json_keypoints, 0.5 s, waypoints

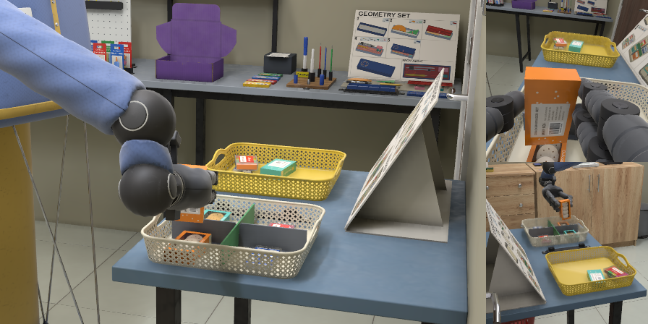R 888 -245 131, -42 87 -26, 90 44 3, 47, tips 0 -53 176, 15 17 190, -15 16 190. Base. Camera 1756 -1226 532, -60 76 -26, 78 62 2
{"arm": {"points": [937.9, -349.3, 163.0, 857.7, -259.8, 130.1, 917.4, -230.3, 132.3], "thumb": [0.0, -52.6, 176.3], "index": [15.2, 17.1, 190.1], "middle": [-15.2, 16.0, 190.3]}, "base": [0.0, 0.0, 0.000]}

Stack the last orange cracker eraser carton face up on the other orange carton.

{"arm": {"points": [946.4, -354.8, 131.8, 870.7, -264.1, 98.6, 916.2, -239.6, 102.0], "thumb": [0.0, -46.1, 176.1], "index": [15.2, 12.7, 189.3], "middle": [-15.2, 10.6, 189.4]}}
